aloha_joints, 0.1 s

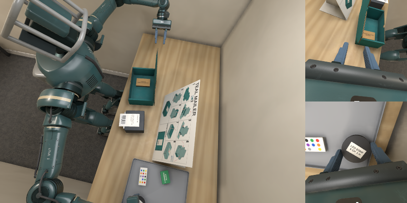R joints 99 86 -109 74 95 -74 -24, 401 -618 811, 13 1 -99, 19 -98 1, 73. L joints 108 68 -102 86 144 -81 -74, 466 276 994, -3 -76 -66, -100 2 1, 40. Torso joints 288. Base. Camera 426 -427 1655, 2 40 -92, 100 5 4
[1.885, 1.179, -1.780, 1.505, 2.508, -1.417, -1.300, 0.37, 1.730, 1.507, -1.894, 1.298, 1.664, -1.295, -0.414, 0.66, 0.288, 0.000, 0.000, 0.000]

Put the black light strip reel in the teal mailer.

[1.885, 1.178, -1.780, 1.504, 2.508, -1.417, -1.300, 0.37, 1.775, 1.540, -1.827, 1.416, 1.625, -1.399, -0.318, 0.64, 0.288, 0.000, 0.000, 0.000]
